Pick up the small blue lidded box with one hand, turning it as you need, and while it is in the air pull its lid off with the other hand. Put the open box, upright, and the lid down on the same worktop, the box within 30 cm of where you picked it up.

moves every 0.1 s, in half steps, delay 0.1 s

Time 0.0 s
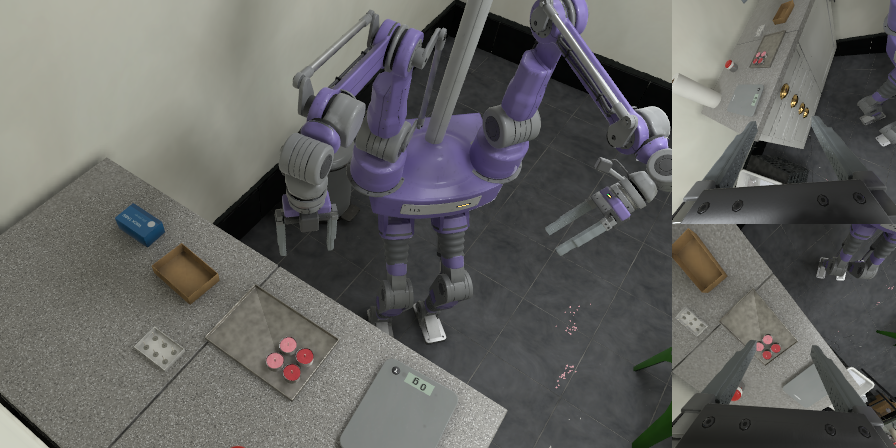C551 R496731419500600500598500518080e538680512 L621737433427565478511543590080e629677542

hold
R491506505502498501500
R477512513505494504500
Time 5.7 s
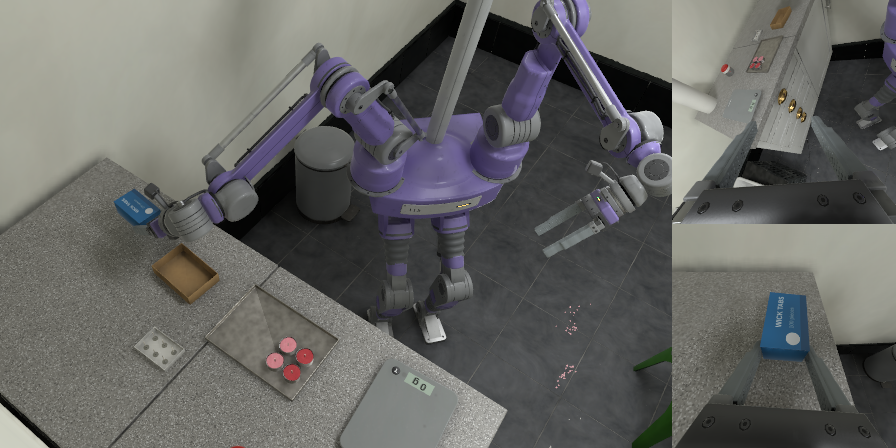C551 R400775469443566550568504573058e510693496 L614737432426565483514540591080e630678541

R523468490486536502500 L454504494506506502500
R526472490486536502500 L449502494506508502500
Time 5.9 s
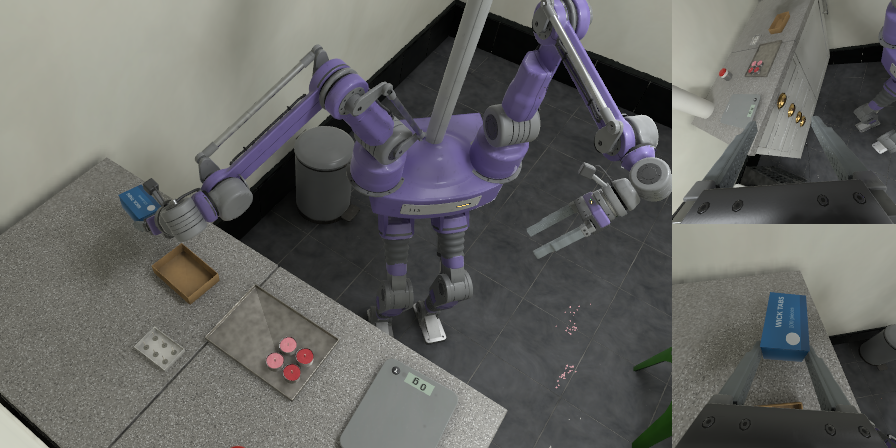C551 R402771468450568554578508563058e509694495 L609738432425564486515538591080e630678540

R529474492488536503500 L448502492508508503500
R532476492488536503500 L445502493508508503500
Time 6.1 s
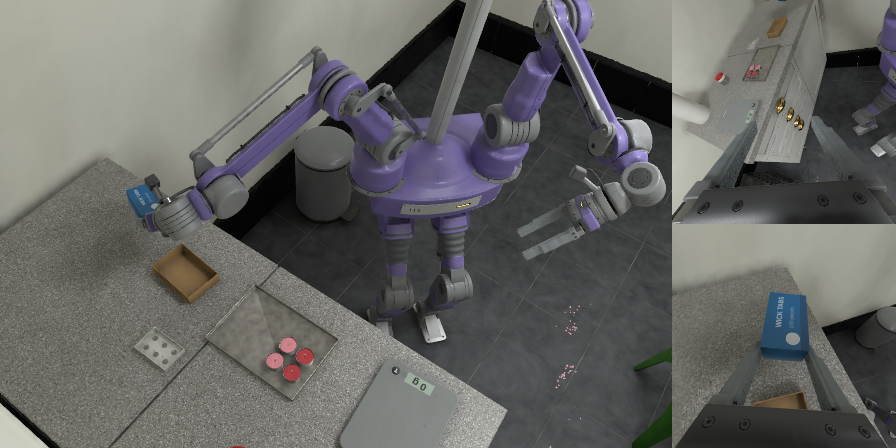C551 R405768467456570556585512551058e509694495 L603738431424564489518536592080e630678538

R534478489486536502500 L445502493508508503500
R536478490486536502500 L446504494508508503500
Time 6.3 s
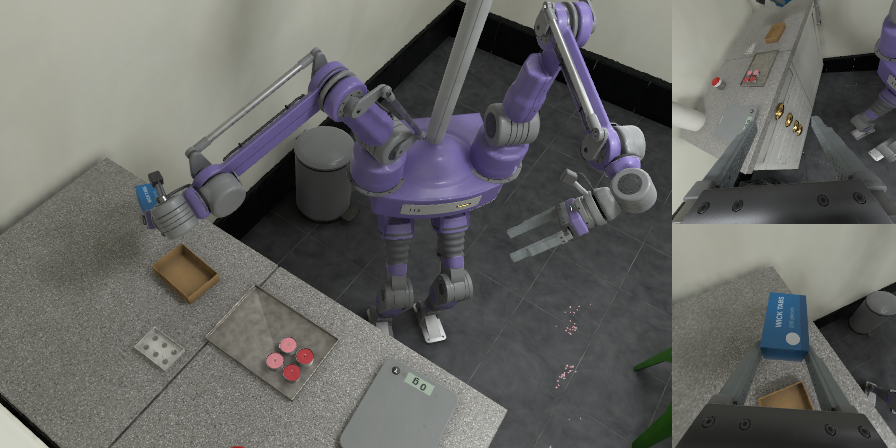C551 R409766466463572558591515539058e509695494 L598738430423564494520534592080e631678536

R539480489486534502500 L447504497506506502500
R540484488487534500500 L447504497506506502500
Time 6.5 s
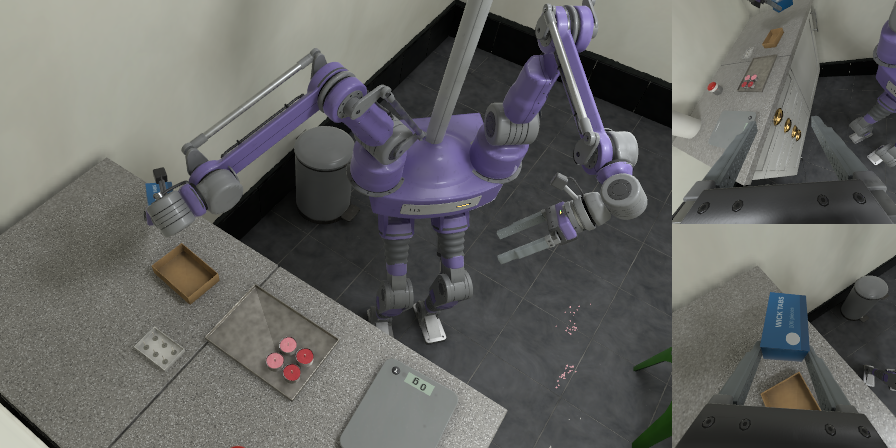C551 R413763465470575559595517526058e508695494 L592739429422563498522531592080e631679533

R543486488487536500500 L447504497506508502500
R544488486486536502500 L445506495508508503500
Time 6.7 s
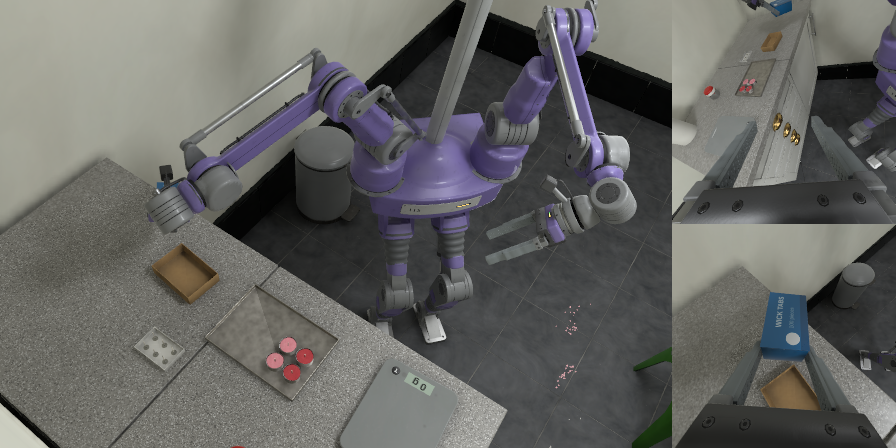C551 R417762463478578558597519513058e508695494 L586739429422562501525529592080e631679531

R545490484486536502500 L446506498508508503500
R545492484487536500500 L447506499508506503500
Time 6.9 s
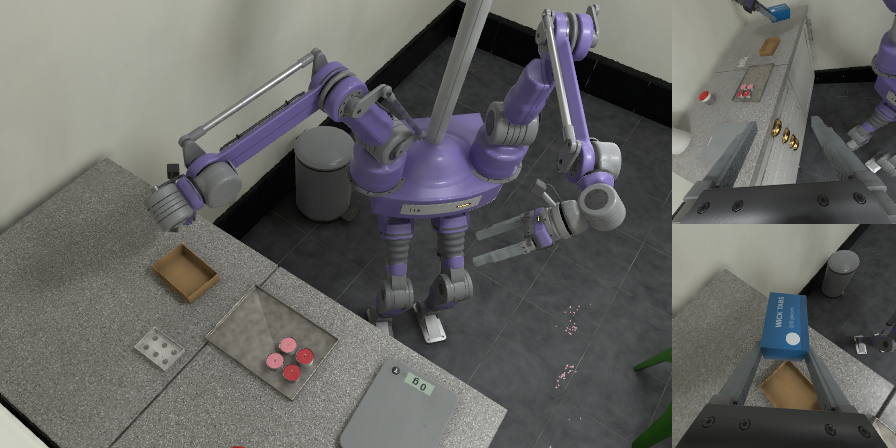C551 R422760462485581557598520498058e509695494 L580740429421562505527527592080e630680528

R546492483486536499500 L446504498506506502500
R546496483486536499500 L446504498506508502500
